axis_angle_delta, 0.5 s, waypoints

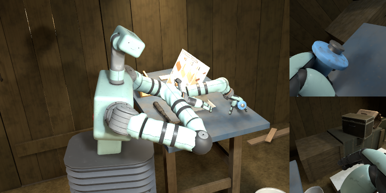R 426 12 243, 38 64 -67, 82 -57 -8, 81, tips 13 -10 103, 18 89 104, 3 90 105. L 705 328 22, 1 -11 -99, -99 -13 0, 60, tips 13 11 103, 12 -89 104, 5 -35 64. Base. Camera 161 -1383 973, 1 91 -42, 100 -4 -8

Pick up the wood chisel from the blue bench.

right position: 0.0 0.0 0.0; rotation: 0.49 -0.87 -0.06 0.1
left position: 0.0 -0.1 1.2; rotation: 0.73 -0.55 -0.40 0.1; gripper: 6.1; thumb: 0.0 0.0 0.0; index: 0.1 -0.1 0.0; middle: 0.0 -0.3 -0.5
